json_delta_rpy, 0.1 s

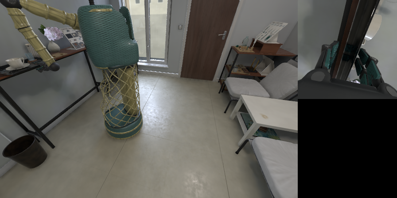R 634 -334 1011, 59 -81 -4, 3 -3 100, 56. Base. Camera 389 1241 1409, -46 -66 -60, -81 58 -3

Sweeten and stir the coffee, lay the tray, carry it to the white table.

{"arm": {"position": {"x": 4.7, "y": -6.1, "z": -0.4}}}
